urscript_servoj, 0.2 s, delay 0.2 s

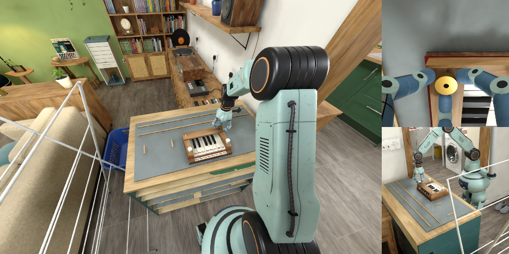R joints 13 33 98 1 45 -164, 507 -120 92, 0 0 -100, -87 49 0, 30, tips 0 -23 147, 20 12 147, -20 11 146. Torso joints 317. Base. Head -14 49. Camera 44 191 687, 64 -16 -75, -25 -97 0
servoj([0.2302, 0.5759, 1.7035, 0.0196, 0.7850, -2.8682])
rq_move(201)
set_thumb([0.000, -0.023, 0.147])
set_index([0.020, 0.012, 0.147])
set_middle([-0.020, 0.011, 0.146])
set_torso([0.317])
set_base([0.000, 0.000, 0.0000])
set_head([-0.2495, 0.8510])

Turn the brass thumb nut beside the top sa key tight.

servoj([0.2302, 0.5751, 1.7044, 0.0196, 0.7847, -2.8409])
rq_move(238)
set_thumb([0.000, -0.017, 0.145])
set_index([0.014, 0.008, 0.145])
set_middle([-0.014, 0.008, 0.145])
